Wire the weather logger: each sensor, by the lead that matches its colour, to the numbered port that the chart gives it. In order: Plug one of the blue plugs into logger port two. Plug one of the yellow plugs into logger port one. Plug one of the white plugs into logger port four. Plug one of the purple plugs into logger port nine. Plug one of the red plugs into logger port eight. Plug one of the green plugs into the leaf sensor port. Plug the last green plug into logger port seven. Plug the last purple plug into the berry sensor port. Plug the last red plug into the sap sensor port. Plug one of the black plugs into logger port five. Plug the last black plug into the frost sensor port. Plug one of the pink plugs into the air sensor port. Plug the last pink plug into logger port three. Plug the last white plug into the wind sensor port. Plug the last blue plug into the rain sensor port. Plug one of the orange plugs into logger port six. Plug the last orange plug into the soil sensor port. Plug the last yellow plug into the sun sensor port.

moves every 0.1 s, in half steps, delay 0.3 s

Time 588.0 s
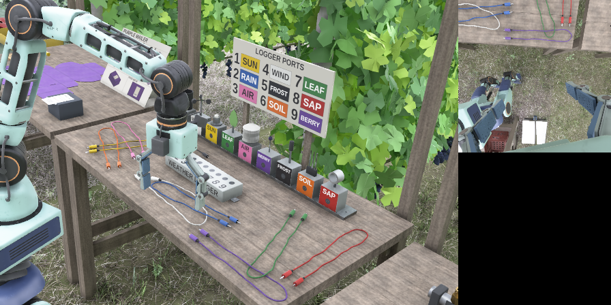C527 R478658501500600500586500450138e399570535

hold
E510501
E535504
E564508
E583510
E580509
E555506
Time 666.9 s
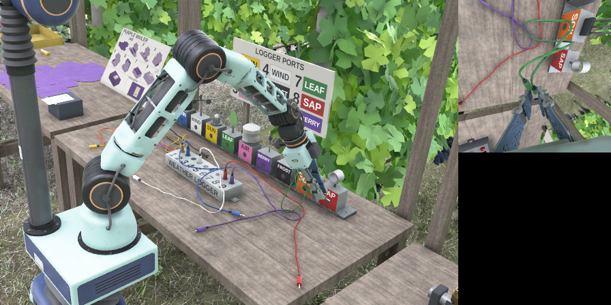C527 R579696574550587504537474589015e491584525

R512568492483490485500
R503556497492496493500
R497538500498498499500
R496524502500498500510
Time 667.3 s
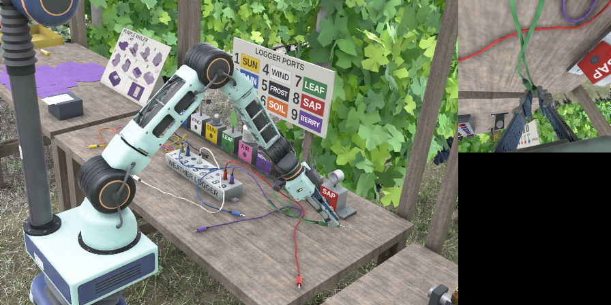C527 R588715568568573490518497598015e495595544

R496512502502500501506
hold
hold
hold
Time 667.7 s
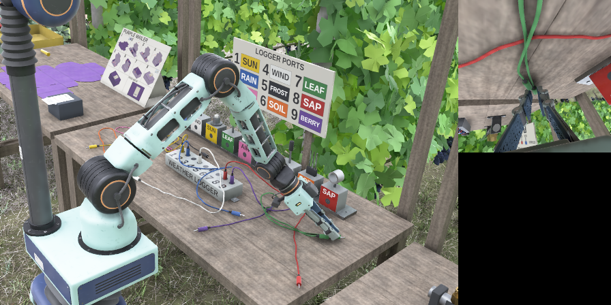C527 R589723568571570489516500599015e499602549

R494500500
R487500502
R480500504
R479500503
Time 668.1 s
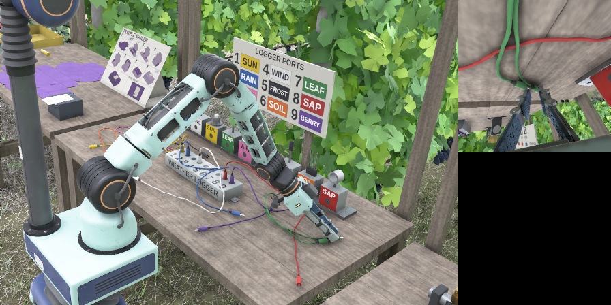C527 R588724568570570489516499599021e499602549

R480500504
R485500502
R496502502
R507502498
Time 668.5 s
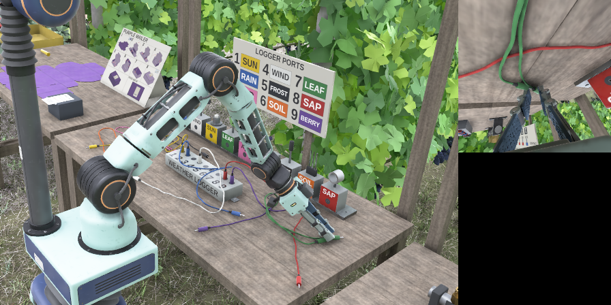C527 R585724568570570489516499599021e497601549

R517502496
R522500496
R522500496
R517500496
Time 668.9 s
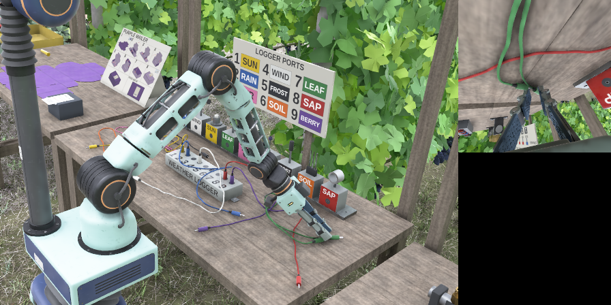C527 R584724568570570489516499599021e497600549

R508500499
hold
hold
R499502502500490500500
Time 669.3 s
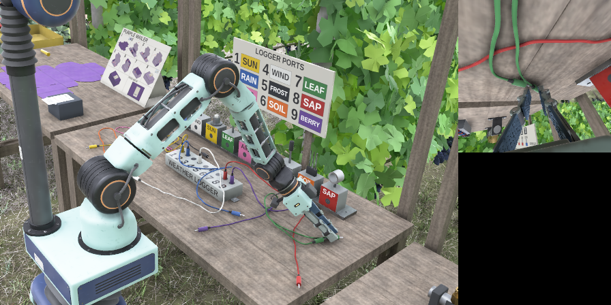C527 R588724568570570489516499599021e498602549

R499502502499482502500
R498504499499476502500
R497504500500470500500
R496504502500472500500
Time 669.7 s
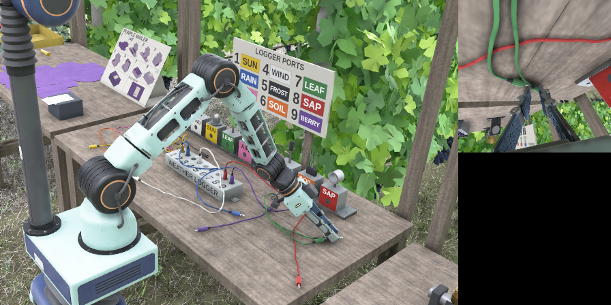C527 R588724568571570491513499599021e499602548

R499502502500478500500
R499502502500488500500
hold
hold
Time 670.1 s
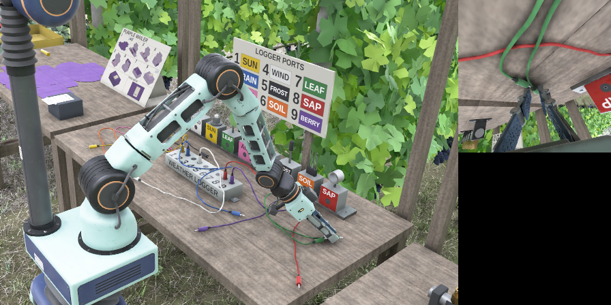C527 R588725568571571505493500600021e501600541

R500500500500500500479
hold
hold
hold
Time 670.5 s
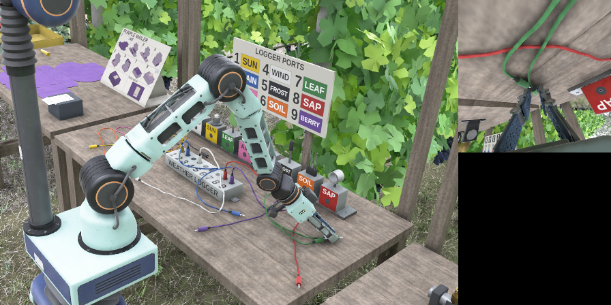C527 R588725568571570508488500599021e503599538

hold
hold
hold
hold
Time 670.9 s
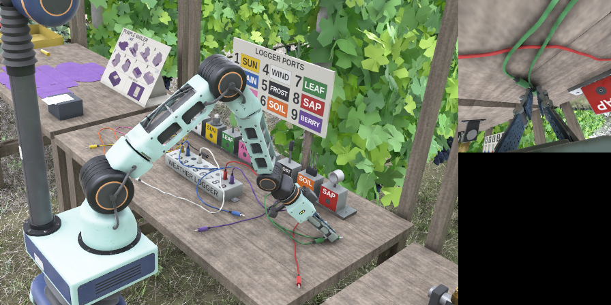C527 R588725568570570508488500599012e503599538

R500492500
R499482502503502500500
R489466509511508502500
R479454518521516503500
R462450534534526506500
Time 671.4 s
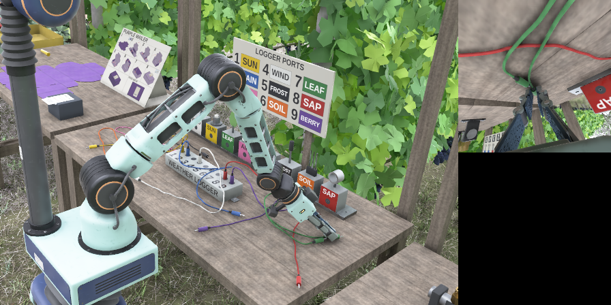C527 R588724568571570508488500599011e502599538

R448452547546534508500
R432460560553542512500
R421468569559546515500
R416474575563548516500
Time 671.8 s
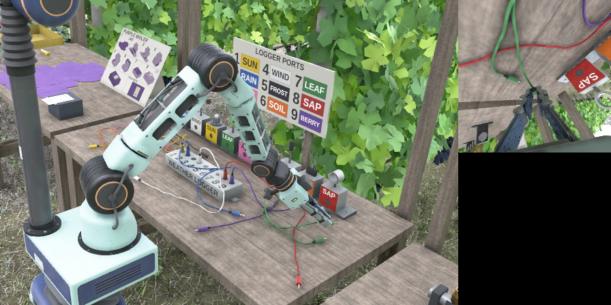C527 R581714574570571512504479598011e497592535

R416478575562548517500
R416480575562548520500
R414480576560546523500
R413478575558546525500
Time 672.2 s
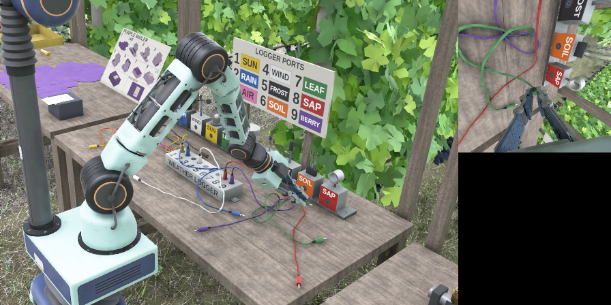C527 R563707589568571521539442571011e491586531

R413478578560548526500
R414478576558548527500
R414480576559548530500
R416480575557546532500
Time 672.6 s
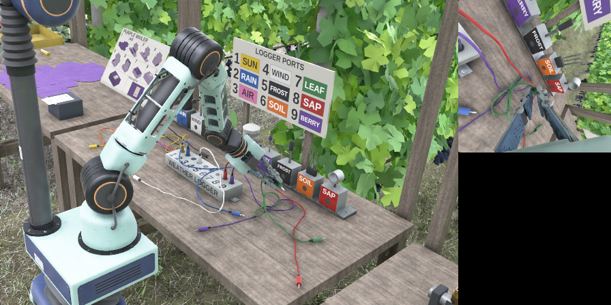C527 R544702605564571529568430521011e488584532

R416480575556546533500
R413480575553546536500
R417482573551544536500
R432494560542538531500
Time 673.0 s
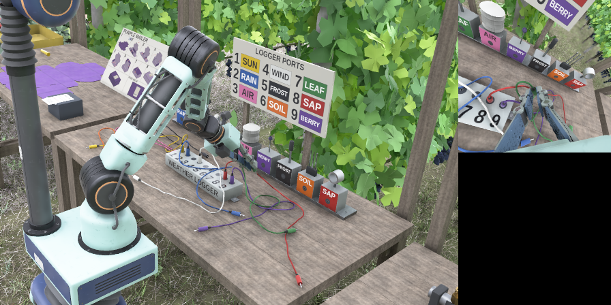C527 R525698622560571537580450466011e486584535

R445510547534530525500e518526531
R464528532522520517500
R479540521515512510500
R491544508
